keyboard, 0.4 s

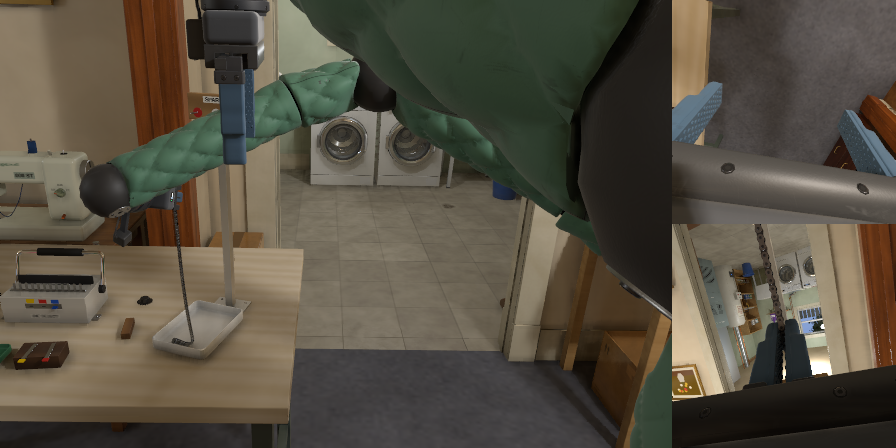R -319 346 1022, 22 34 91, -97 0 24, 5. L -95 117 542, 0 100 0, 8 0 -100, 110. Camera 705, 1 36 93, 100 -3 0

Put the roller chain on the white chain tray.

R> f12 w1 x5 L> f12
